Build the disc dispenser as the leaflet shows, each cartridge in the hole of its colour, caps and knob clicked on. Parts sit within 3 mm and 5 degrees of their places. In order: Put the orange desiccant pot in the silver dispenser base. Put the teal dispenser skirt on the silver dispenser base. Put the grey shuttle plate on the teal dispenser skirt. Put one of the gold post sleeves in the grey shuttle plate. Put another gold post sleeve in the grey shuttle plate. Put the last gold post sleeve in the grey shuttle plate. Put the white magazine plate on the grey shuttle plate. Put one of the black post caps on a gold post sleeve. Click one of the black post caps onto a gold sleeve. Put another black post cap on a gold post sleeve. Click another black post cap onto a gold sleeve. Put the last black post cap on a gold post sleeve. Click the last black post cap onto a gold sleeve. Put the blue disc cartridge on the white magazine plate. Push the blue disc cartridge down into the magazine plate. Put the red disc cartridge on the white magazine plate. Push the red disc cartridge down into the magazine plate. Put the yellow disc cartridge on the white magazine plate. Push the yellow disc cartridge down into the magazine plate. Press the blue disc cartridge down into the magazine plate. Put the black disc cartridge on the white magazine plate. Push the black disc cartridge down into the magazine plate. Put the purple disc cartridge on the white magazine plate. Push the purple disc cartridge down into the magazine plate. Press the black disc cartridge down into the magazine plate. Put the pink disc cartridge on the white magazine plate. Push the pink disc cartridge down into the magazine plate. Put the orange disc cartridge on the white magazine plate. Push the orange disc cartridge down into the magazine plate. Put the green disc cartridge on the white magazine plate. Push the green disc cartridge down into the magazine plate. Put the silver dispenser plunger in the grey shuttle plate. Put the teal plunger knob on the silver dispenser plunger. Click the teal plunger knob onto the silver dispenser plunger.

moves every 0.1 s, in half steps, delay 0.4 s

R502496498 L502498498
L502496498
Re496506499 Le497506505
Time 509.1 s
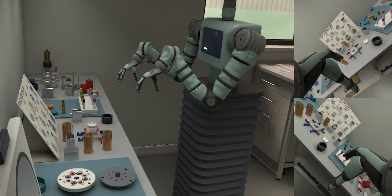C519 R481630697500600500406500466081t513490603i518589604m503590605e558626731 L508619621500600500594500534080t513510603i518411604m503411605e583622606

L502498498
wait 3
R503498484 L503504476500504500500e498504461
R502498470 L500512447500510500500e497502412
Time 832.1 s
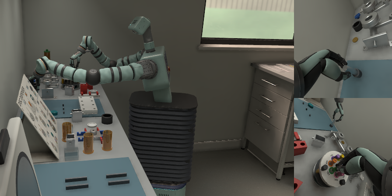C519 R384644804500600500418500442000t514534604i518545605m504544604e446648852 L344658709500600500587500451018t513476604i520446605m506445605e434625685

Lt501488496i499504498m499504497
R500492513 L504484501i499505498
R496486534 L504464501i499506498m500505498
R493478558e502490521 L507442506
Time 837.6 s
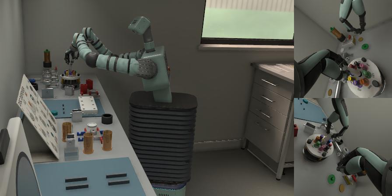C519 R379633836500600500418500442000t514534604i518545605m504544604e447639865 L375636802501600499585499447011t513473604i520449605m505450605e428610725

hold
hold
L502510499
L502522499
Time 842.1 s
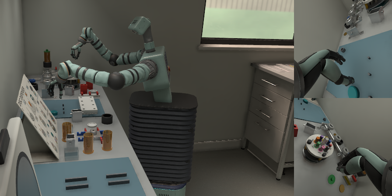C519 R379633836500600500418500442000t514534604i518545605m504544604e447639865 L381657684500600500587500450052t513493604i520428605m505429605e469618648

L502522499
L503504503
hold
hold
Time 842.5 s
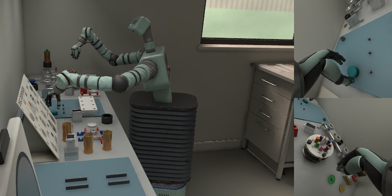C519 R379633835500600500418500442000t514534604i518545605m504544604e447639865 L382667670500600501587500450052t513493604i520428605m505429605e474621646

hold
hold
L501496504
hold
L501496504
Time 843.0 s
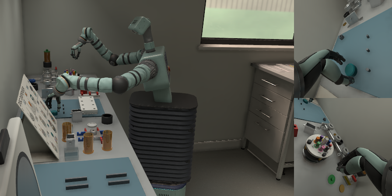C519 R379633835500600500418500442000t514534604i518545605m504544604e447639865 L382669670500600500587500451052t513493604i520428605m505429605e474622646

hold
hold
hold
L503506503
L503518503
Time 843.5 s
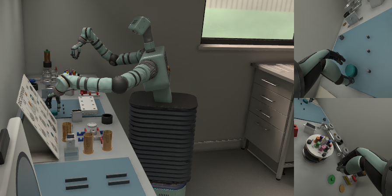C519 R379633835500600500418500442000t514534604i518545605m504544604e447639865 L382669671500600500587500451052t513493604i520428605m505429605e473622646

L501522502
L502518501
L502508501
hold
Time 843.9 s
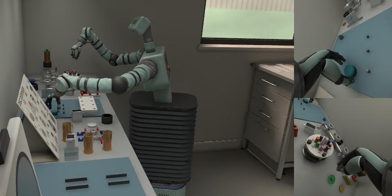C519 R379633835500600500418500442000t514534604i518545605m504544604e447639865 L382671671500600500587500451052t513493604i520428605m505429605e473623646

L503496503
hold
Lt500496500i500502500m500503500
Lt500491500i500508500m500509500
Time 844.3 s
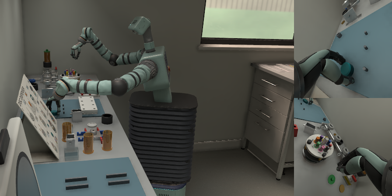C519 R379633835500600500418500442000t514534604i518545605m504544604e447639865 L381675671500600500587500451052t513493604i520428605m505429605e473625646

Lt500489500i500512500m500511500
Lt500496500i500502500m500502500
L504496501i500501500m500502500
Li500501500
L502496501t500496499i500505499m500505499
